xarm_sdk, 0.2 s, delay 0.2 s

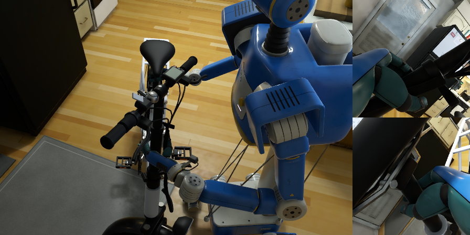R 444 -469 786, 92 40 -5, 38 -90 -19, 6, tips 15 35 125, 21 57 126, 4 54 126. L 420 69 984, 2 -100 -2, -99 -2 -12, 40, tips 16 -15 124, 21 -70 125, 4 -69 125. Base. Camera 387 808 1905, -3 -67 -74, -100 6 -1
right.set_servo_cartesian([443.6, -468.7, 785.6, -104.3, -78.5, -52.4])
right.set_gripper_position(52)
right.move_thumb(15.1, 34.8, 124.9)
right.move_index(21.2, 56.9, 126.2)
right.move_middle(4.2, 54.4, 125.5)
left.set_servo_cartesian([419.9, 69.0, 984.0, -99.8, -82.9, -168.9])
left.set_gripper_position(351)
left.move_thumb(15.7, -14.8, 123.9)
left.move_index(20.6, -70.1, 124.9)
left.move_middle(4.0, -68.9, 124.8)
base.move(0.0, 0.0, 0.0)

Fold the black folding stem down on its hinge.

right.set_servo_cartesian([444.5, -470.0, 784.0, -104.3, -78.3, -52.4])
right.set_gripper_position(0)
right.move_thumb(19.3, 67.7, 108.4)
right.move_index(19.0, 31.7, 114.6)
right.move_middle(4.7, 44.2, 119.6)
left.set_servo_cartesian([422.3, 63.4, 983.1, -98.6, -82.9, -171.0])
left.set_gripper_position(125)
left.move_thumb(18.0, -47.3, 115.6)
left.move_index(20.1, -37.8, 114.9)
left.move_middle(4.5, -48.0, 119.0)
base.move(-0.1, 0.0, 0.0)
